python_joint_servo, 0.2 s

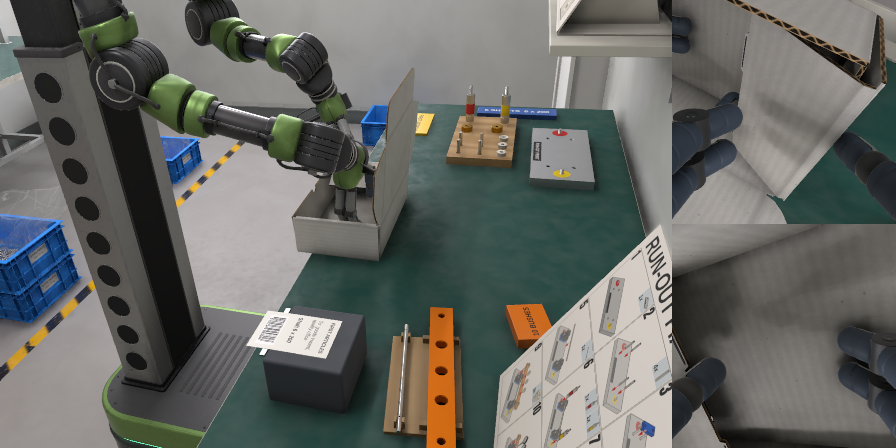R joints -5 6 69 63 -68 85, 498 -45 833, 6 32 -94, -19 -92 -33, 65, tips 0 -43 144, 12 39 148, -12 40 148. L joints -32 -6 96 -29 -92 -36, 459 54 892, 45 -23 -86, -18 92 -34, 55, tips 0 38 146, 12 -33 148, -12 -35 147. Torso joints 776. Base. Camera 800 -1048 1417, -29 81 -51, 95 30 -7
right.servo_j([-0.092, 0.096, 1.203, 1.095, -1.189, 1.478])
right.gripper.move(0.065)
right.move_thumb(0.000, -0.043, 0.144)
right.move_index(0.012, 0.039, 0.148)
right.move_middle(-0.012, 0.040, 0.148)
left.servo_j([-0.563, -0.098, 1.683, -0.502, -1.609, -0.620])
left.gripper.move(0.055)
left.move_thumb(0.000, 0.038, 0.146)
left.move_index(0.012, -0.033, 0.148)
left.move_middle(-0.012, -0.035, 0.147)
torso.move(0.776)
base.move(0.000, 0.000, 0.000)

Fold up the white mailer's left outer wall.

right.servo_j([-0.087, 0.101, 1.169, 1.110, -1.186, 1.448])
right.gripper.move(0.054)
right.move_thumb(0.000, -0.029, 0.143)
right.move_index(0.012, 0.029, 0.146)
right.move_middle(-0.012, 0.029, 0.146)
left.servo_j([-0.563, -0.096, 1.681, -0.504, -1.611, -0.621])
left.gripper.move(0.054)
left.move_thumb(0.000, 0.035, 0.146)
left.move_index(0.012, -0.035, 0.147)
